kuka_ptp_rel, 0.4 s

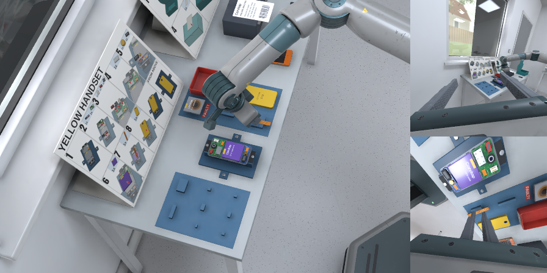R joints 101 23 -112 79 -77 96 0, 640 -212 47, -22 -30 -93, 80 -61 0, 18. L joints 4 45 52 118 -68 79 -11, 472 464 287, 72 -69 -7, -66 -71 27, 128. Torso joints 596. Base. Camera 444 546 1407, 20 -43 -88, -96 -26 -10

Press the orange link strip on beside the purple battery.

R: PTP_REL {A1 0.39, A2 7.49, A3 2.46, A4 7.84, A5 -1.74, A6 -9.34, A7 12.81}
L: PTP_REL {A1 0.00, A2 -0.01, A3 0.00, A4 -0.06, A5 0.01, A6 0.02, A7 -0.04}
